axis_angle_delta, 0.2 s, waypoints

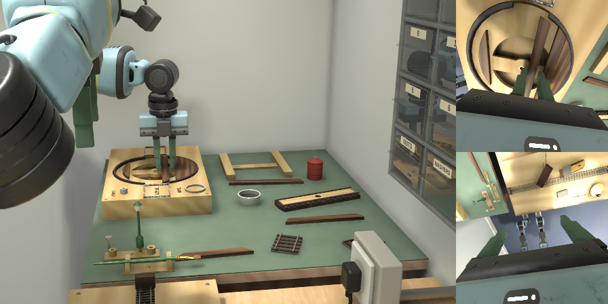R 422 -95 1119, 0 0 -100, 0 -100 0, 110. L 549 481 861, 0 0 -100, 100 -5 0, 21. Base. Camera 479 -835 1316, 16 94 -31, 99 -17 0

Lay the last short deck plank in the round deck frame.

right position: 0.0 0.0 0.1
left position: 0.9 -5.2 2.2; rotation: 0.00 0.00 -1.00 13.8
base: 0.0 0.0 0.0
